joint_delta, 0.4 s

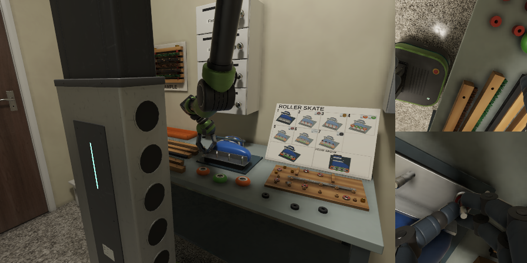R joints -50 16 68 -38 -96 -72, 419 85 63, 0 0 -100, -53 85 0, 0, tips 0 -9 145, 12 9 144, -12 1 144. L joints 75 -16 120 35 -84 121, 217 502 166, 0 0 -100, 97 24 0, 126, tips 0 75 145, 12 -74 147, -12 -74 147. Torso joints 710. Base. Camera -413 -450 426, 79 55 -26, 57 -82 -3

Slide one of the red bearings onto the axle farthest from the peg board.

R502506459499526519501t500500500i500501504m500512504 L496501501498500504500 T499 B500500500
